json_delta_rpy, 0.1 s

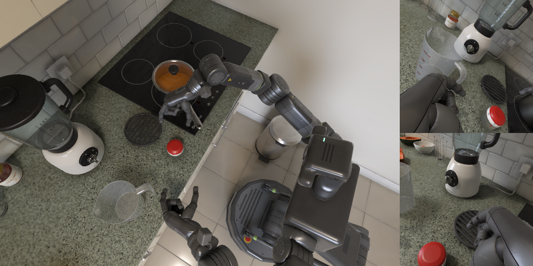R 662 54 133, -17 43 -89, 90 43 3, 53, tips 15 0 124, 15 93 125, 6 43 74, -10 40 66, -21 39 59. L 519 249 140, 41 -81 -41, -83 -52 19, 53, tips 15 0 125, 15 -93 125, 6 -43 74, -10 -40 66, -21 -39 59. Camera 452 322 775, 16 -39 -91, -87 -50 6

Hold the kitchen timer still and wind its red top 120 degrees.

{"right": {"position": {"x": -6.3, "y": 11.2, "z": -2.2}, "rotation": {"roll": -0.9, "pitch": -0.2, "yaw": 2.9}}, "left": {"position": {"x": 15.0, "y": -14.6, "z": -10.9}, "rotation": {"roll": 3.3, "pitch": -0.4, "yaw": -1.0}}}
